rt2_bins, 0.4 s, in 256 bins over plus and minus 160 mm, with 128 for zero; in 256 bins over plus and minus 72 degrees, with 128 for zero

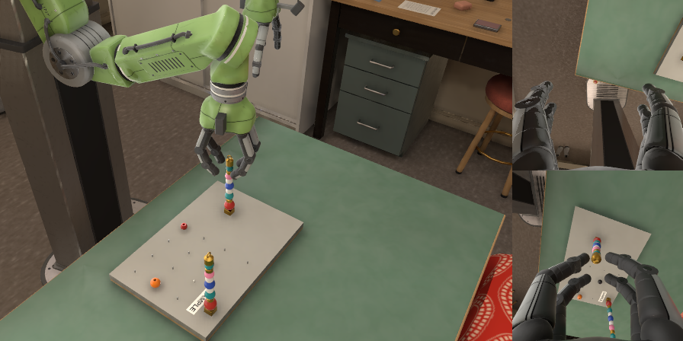R 427 -208 157, 0 0 -100, 99 11 -1, 22, tips 18 -19 147, 18 19 147, -18 18 146, -18 -19 146. L 372 111 223, 0 0 -100, 0 -100 0, 126, tips 18 74 147, 18 -74 147, -18 -74 147, -18 74 147. Base. Camera 699 -861 726, -24 73 -63, 94 34 4

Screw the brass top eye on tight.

0 137 135 128 128 128 215 211 128 128 128 128 128 128 128 128 128 128 128 128 128 128 128 128 128 128 0 128 128 128 128 128 128 128 128 128 128 128 128 128 128 128
